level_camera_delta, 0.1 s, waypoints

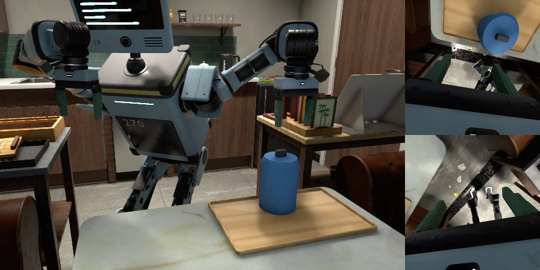R -341 177 840, 0 100 0, -93 0 36, 110. L 252 197 831, 0 100 -1, -96 0 -27, 80. Base. Camera 429, 0 27 96, 100 0 0

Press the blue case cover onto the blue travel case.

R500500499 L507498509500502500500 B499500500
